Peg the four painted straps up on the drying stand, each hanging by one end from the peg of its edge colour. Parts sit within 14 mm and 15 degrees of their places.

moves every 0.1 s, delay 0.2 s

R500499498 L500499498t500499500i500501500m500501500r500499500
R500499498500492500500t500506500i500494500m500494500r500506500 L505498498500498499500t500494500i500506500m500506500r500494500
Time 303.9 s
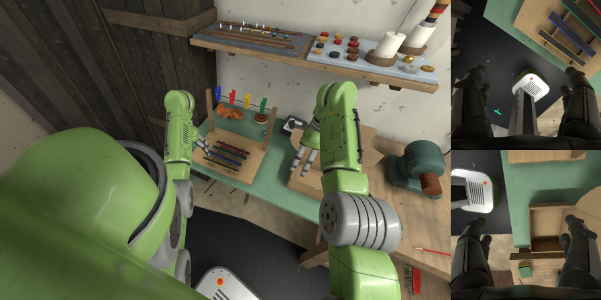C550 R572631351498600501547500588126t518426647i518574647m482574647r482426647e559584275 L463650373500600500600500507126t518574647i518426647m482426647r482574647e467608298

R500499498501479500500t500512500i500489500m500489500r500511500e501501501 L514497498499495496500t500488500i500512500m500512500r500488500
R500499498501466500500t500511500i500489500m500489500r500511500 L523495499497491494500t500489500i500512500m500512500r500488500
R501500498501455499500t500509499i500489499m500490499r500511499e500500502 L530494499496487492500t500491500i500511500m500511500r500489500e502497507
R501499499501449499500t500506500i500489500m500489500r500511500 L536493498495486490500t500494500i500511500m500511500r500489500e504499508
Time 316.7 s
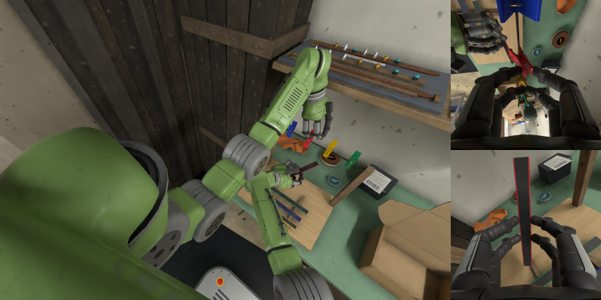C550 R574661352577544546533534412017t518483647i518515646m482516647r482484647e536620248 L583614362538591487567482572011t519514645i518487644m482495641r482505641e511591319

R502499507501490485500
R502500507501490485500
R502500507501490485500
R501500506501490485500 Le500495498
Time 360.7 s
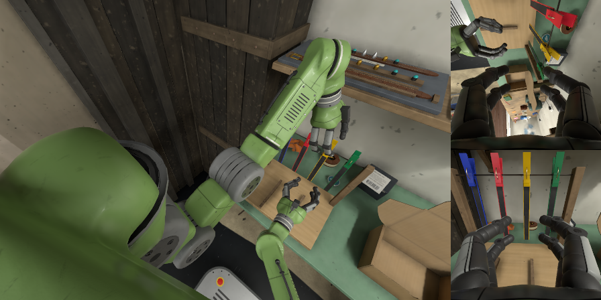C550 R573650328564498577577497436045t518469647i518531646m482531647r482470646e544636206 L578599339541591489566479572055t518536647i518464647m482464647r482535647e504587303

hold
hold
hold
hold
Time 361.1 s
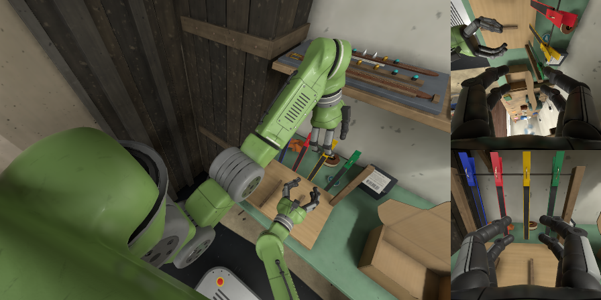C550 R573650328564498577577497436045t518469647i518531646m482531647r482470646e544636205 L578599339541591489566479572055t518536647i518464647m482464647r482535647e504587303

hold
hold
hold
hold
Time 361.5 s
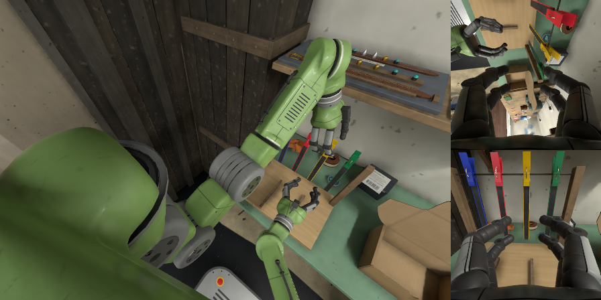C550 R573650328564498577577497436045t518469647i518531646m482531647r482470646e544636205 L578599339541591489566479572055t518536647i518464647m482464647r482535647e504587303

done
